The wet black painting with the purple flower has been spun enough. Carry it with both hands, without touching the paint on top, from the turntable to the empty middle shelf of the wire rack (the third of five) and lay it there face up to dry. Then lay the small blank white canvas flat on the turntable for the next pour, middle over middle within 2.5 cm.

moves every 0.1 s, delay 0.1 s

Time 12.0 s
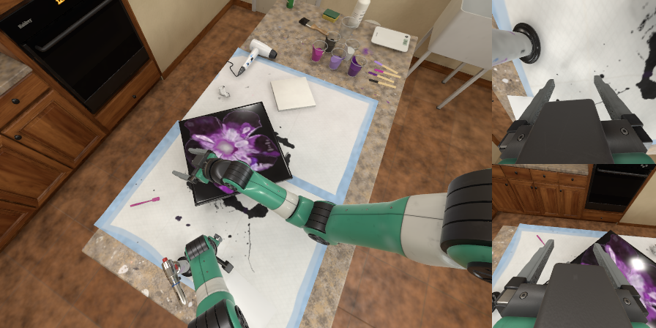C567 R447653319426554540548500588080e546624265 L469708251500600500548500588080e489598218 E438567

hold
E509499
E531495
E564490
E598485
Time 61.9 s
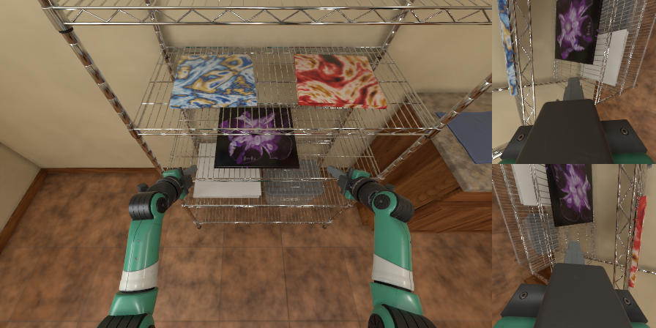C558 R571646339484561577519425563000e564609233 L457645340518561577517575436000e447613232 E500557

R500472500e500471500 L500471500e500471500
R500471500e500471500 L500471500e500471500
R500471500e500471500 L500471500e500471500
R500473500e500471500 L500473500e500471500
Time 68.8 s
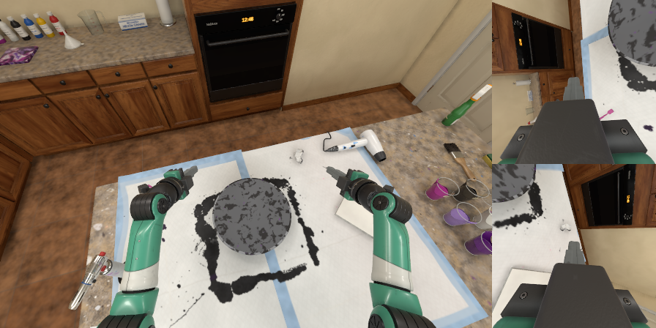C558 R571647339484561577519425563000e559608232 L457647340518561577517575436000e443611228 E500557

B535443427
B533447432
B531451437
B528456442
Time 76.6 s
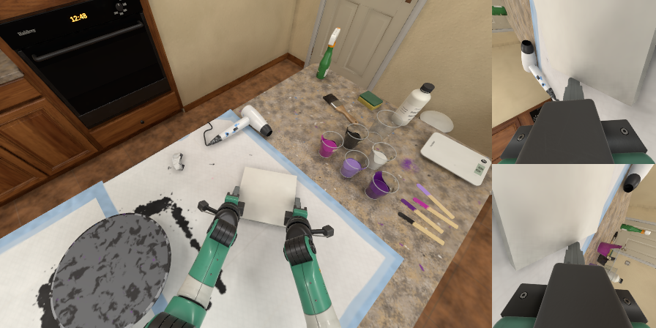C558 R546671321521560577509420560000e543622214 L492671333512560579484580442000e466610230 E500557

R494493501 L506493498
R494490502 L506491499
R494489502 L507490500
hold
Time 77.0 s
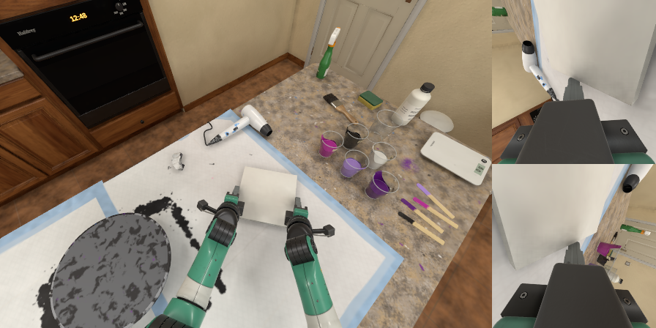C558 R546669321521561577509421560000e543623214 L492669332513561578484579441000e465611229 E500557

hold
hold
hold
L506499498
R494495501 L506497498
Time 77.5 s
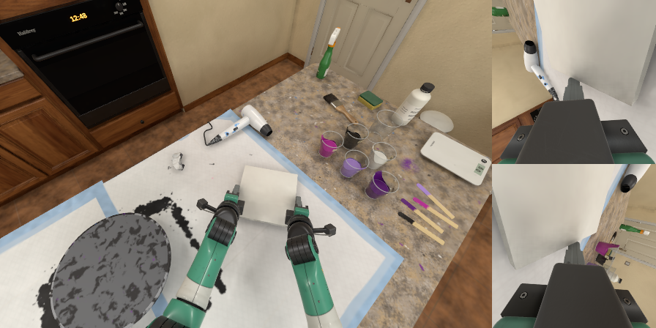C558 R546668321521561577510421560000e543623214 L492668333513561578484579441000e465612229 E500557

R494489501e499491500 L506490498e501492499
R494479502e499481500 L506481499e501482500
R494470502e499473500 L506471500e501474499
R494464502e499471500 L506465500e500472498
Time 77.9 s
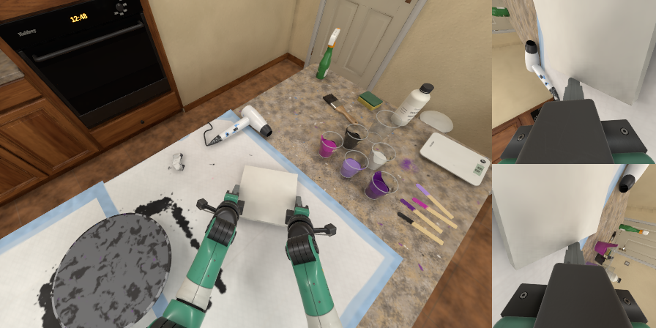C558 R546667321520561577509421560000e543623214 L492667332513561578484579441000e465612229 E500557

R494465501e499471500 L506465499e500472498
R494467501e499470500 L506467499e501472498
R494470502e499470501 L506470499e501471499
R494475502e499470501 L506476499e502469502
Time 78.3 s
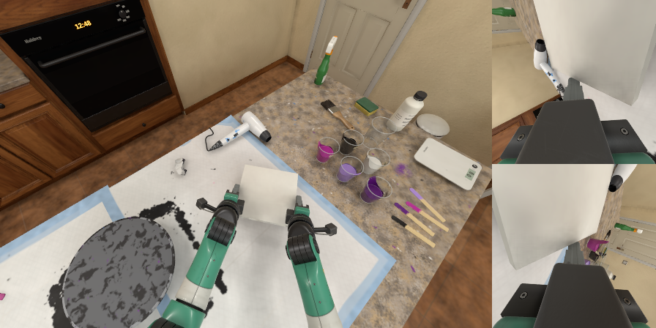C558 R546666321520561577509421560000e543623213 L492666332513561578484579441000e465612228 E500557

Re499478501 L506484499e502477502
hold
hold
hold
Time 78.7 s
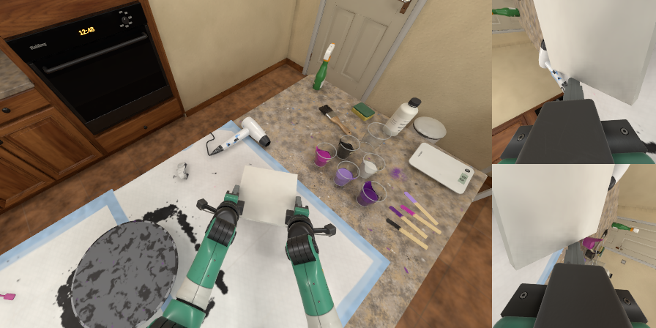C558 R546668321520561577510421560000e543623214 L492668332513561578484579441000e465612229 E500557

hold
R487493504501498501500 L499495500500500499500
R479489508501496501500 L491491500500499499500
R463486513501493501500 L474489501500496498500
R449486518500491501500 L460488501500494498500
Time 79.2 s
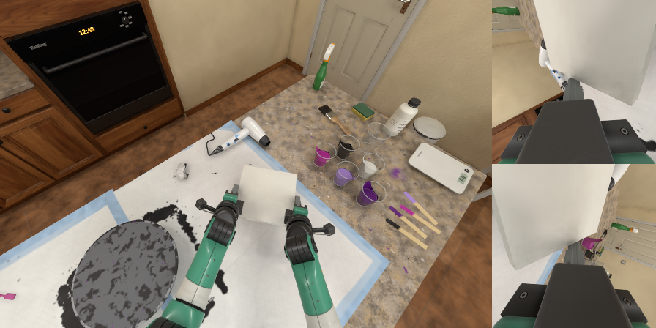C558 R545667321520561577509421560000e542622214 L491667332512561579484579441000e465612228 E500557

R437488520500489501500 L448489500500492499500
R429489520500487501500 L440490497500490499500
R425491517501486501500 L437492492500489499500
R423493513501486502500 L435494488500489499500
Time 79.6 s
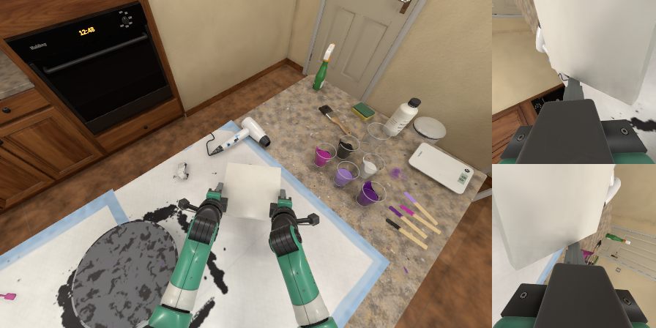C558 R530664327514561578503421561000e537618220 L475664333505561579490579440000e459616225 E500557

R423495509501485502500 L435496483501488499500
R423496504500485502500 L437498479501488499500
R424497499500485502500 L439499474501488499500
R425497494500485502500 L440499469500488499500
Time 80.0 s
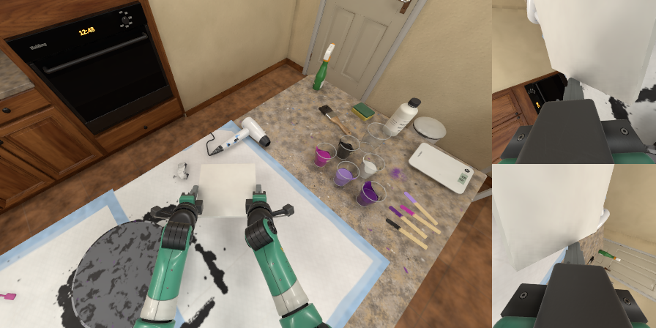C558 R509663330503560580495421560000e529612226 L453662329494561579498579439000e452620219 E500557

R426497489500485501500 L442499465500488499500
R428498485500485501500 L445499461500488499500
R431498480500486501500 L448499457500489499500
R433499476500486502500 L450499454501489499500
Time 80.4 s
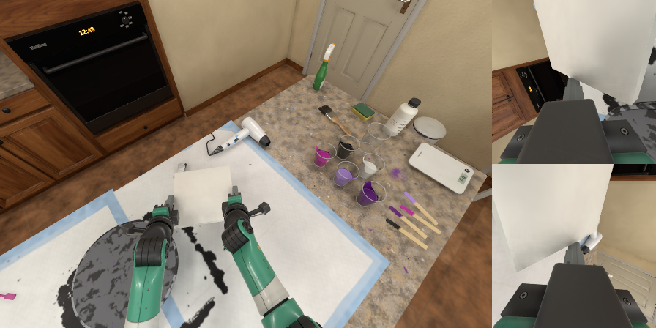C558 R488662328492561579487421560000e521607228 L434662319483561578506579439000e447625210 E500557

R435498471500486502500 L453499451501489499500
R437499468500487502500 L456500449501489499500
R440498465500487502500 L459500446500490499500
R442499462500487501500 L461500445500490499500
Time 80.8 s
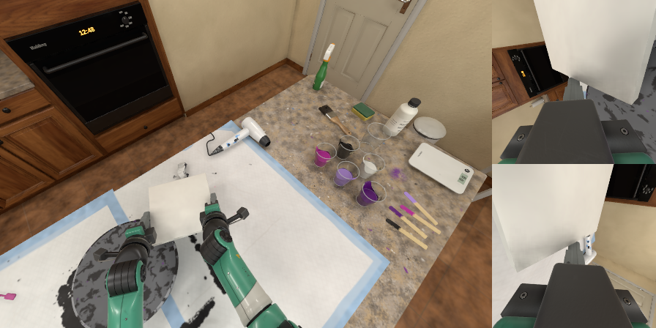C558 R470662321481561577479421557000e515605226 L417662304474561575514579441000e446628198 E500557

R444499459500487501500 L463500443500490499500
R447501456500488501500 L466501441501490499500
R449501454500488502500 L468502440501491500500
R451502452500488502500 L470502439501491500500
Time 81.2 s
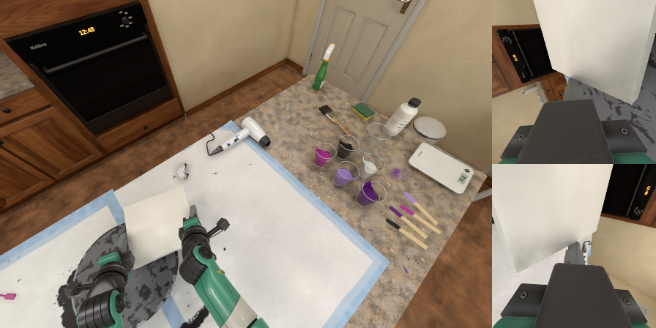C558 R454662310473561574473421555000e510606221 L404663286465561571521579443000e447630186 E500557

R453502450500489502500 L472503438500492500500
R455503450500489501500 L474503438500492499500
R460503453500490501500 L478504443501493499500
R466504458500491501500 L482504451501494499500
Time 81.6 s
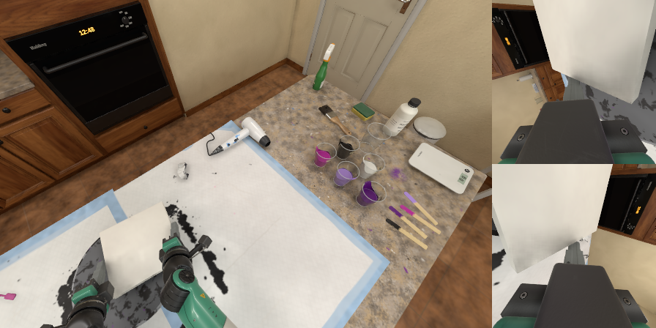C558 R441663296465561571467421551000e508609214 L394664267458561567527579445000e453630175 E500557

R473503467 L488503463501495499500
R479501475500495502500 L492502474
L497500486
hold
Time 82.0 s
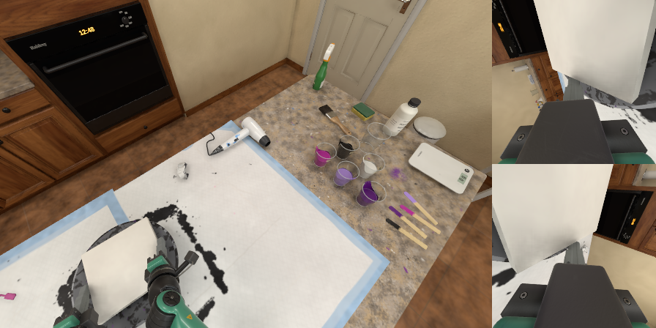C558 R433665285460561569464421549000e506610210 L388665253453560565531580448000e460629171 E500557

R494499495499498501500
hold
hold
R495498497
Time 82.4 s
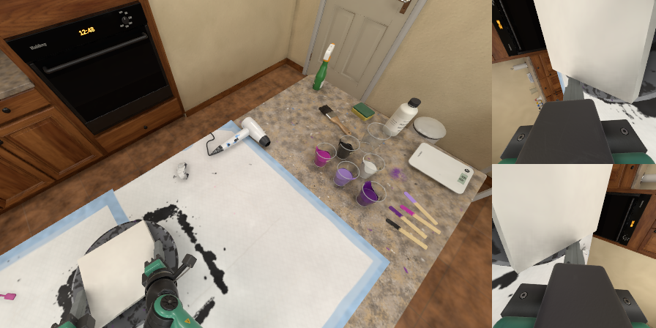C558 R432665284459561568464421549000e506610209 L387665251453560564531580448000e461629171 E500557

L503500502
R495501497 L503502502
R495503497 L503505502
R495506497 L504506502
R495506497 L504507502
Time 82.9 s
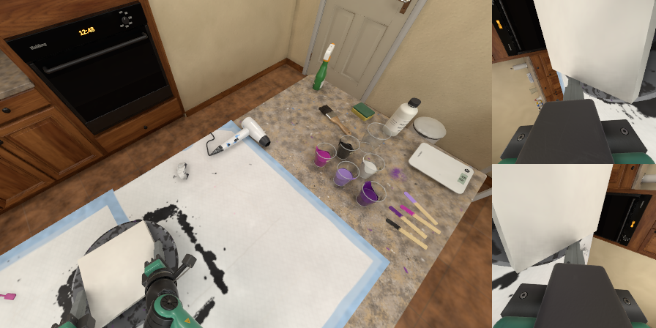C558 R432666284459561568463421549000e505610209 L387666251453560564531580448000e461629171 E500557

R495506497 L504508502
R495506497 L504508502
R495506497 L504508502
R496507497 L504508502
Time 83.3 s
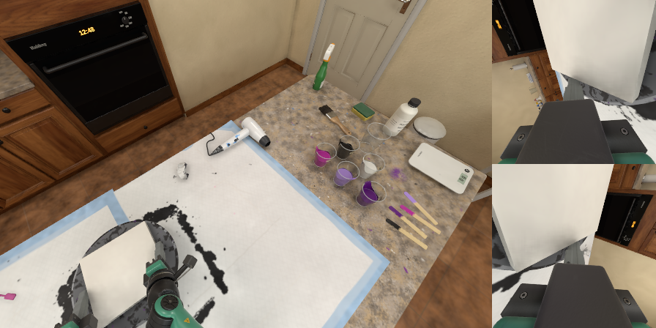C558 R432668284459561568464421549000e504609210 L387668251453560564531580448000e461629171 E500557

R500499500500500500500 L500500500500500500500
R500498499
hold
hold
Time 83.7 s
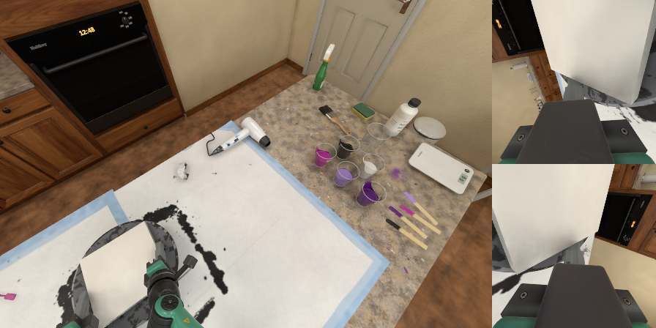C558 R431668284459560568464420549000e504609210 L387669251452560564531580448000e461629170 E500557

hold
hold
R503499502 L498499498
R506499504 L494498496
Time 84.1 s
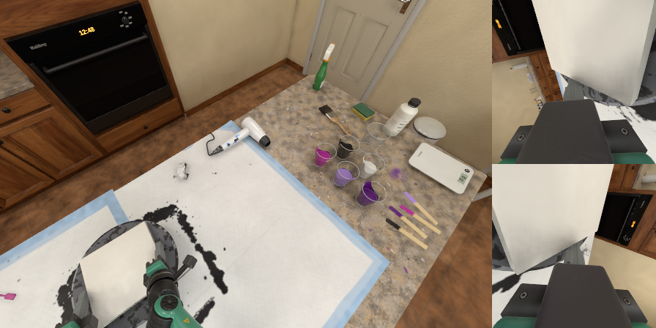C558 R431668284459561568464421549000e504609210 L387668251452560564531580448000e461629171 E500557

R509498507501500501500 L492497494501500501500
R510495507502500502500 L491494493502500502500
R512485504505500504500 L494485489505500504500
R515475499508500506500 L497475485508500506500
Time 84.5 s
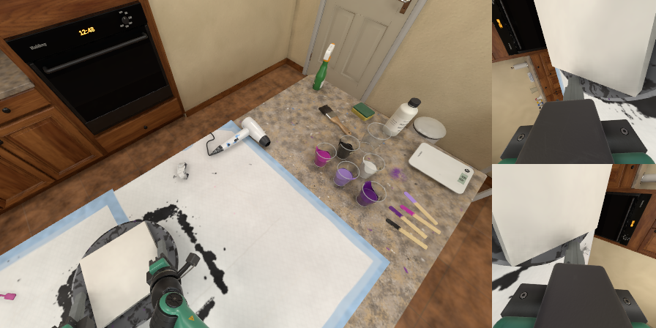C558 R433667285459560569464420548000e507611209 L385667250452559565530580449000e461629171 E500557

R519464494512500508500 L500464480511500508500
R522458491514500510540 L502458477513500510540
R523456491514500510540 L502456477514500510540
R521458491514500510540 L502458478514500510540
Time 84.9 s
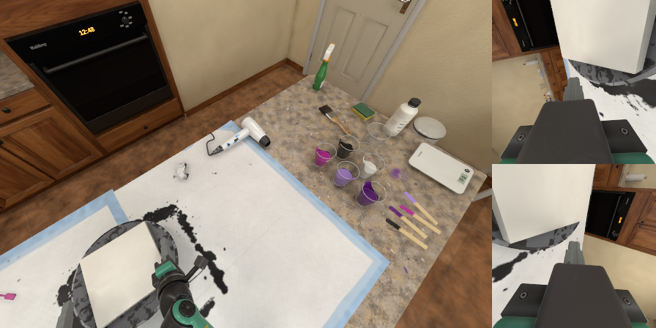C558 R439658284454549574470413540000e516619203 L384658245449549570524587457000e468627170 E500557

R518464493512500508540 L501464482512500509540
R513472495509500507540 L500472486509500507540
R508482497506500504536 L500482491506500505538
hold
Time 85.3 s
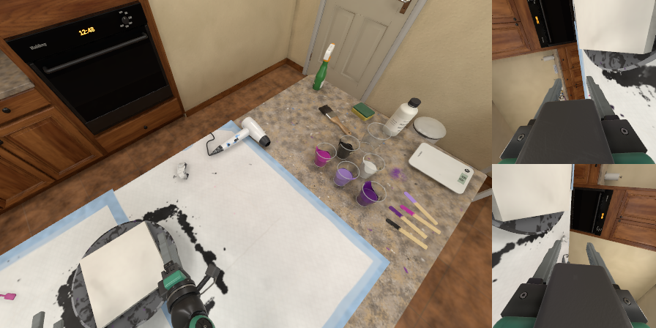C558 R444647282450535579478406528058e525625197 L385646238445534576516594469057e477625174 E500557

hold
hold
hold
hold
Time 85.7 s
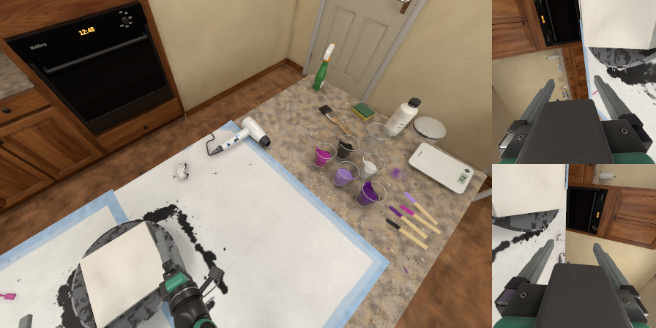C558 R445644281450532580480405525079e526625196 L385644237444531577514595472080e478624175 E500557

hold
hold
L501501500
hold
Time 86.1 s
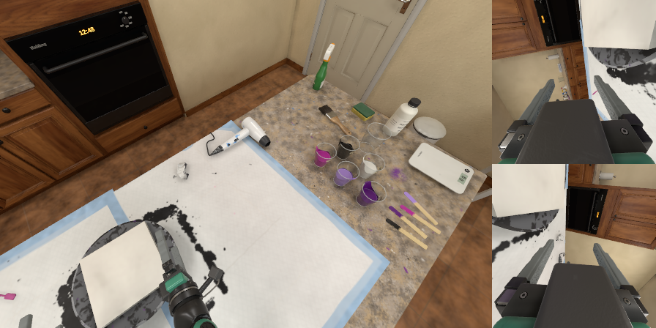C558 R445644281450532580480405525079e526625196 L385644237444531577514595472080e478624175 E500557

hold
hold
hold
hold
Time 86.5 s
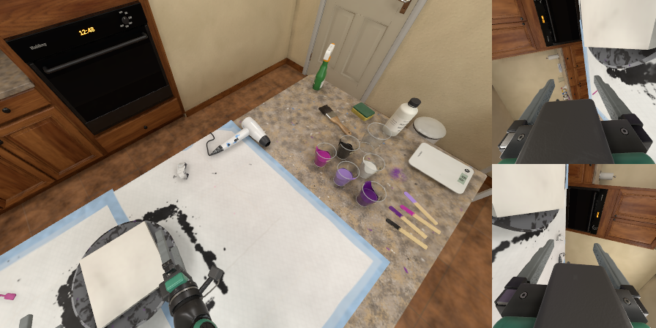C558 R445644281450532580480405525079e526625196 L385644237444531577514595472080e478624175 E500557

done
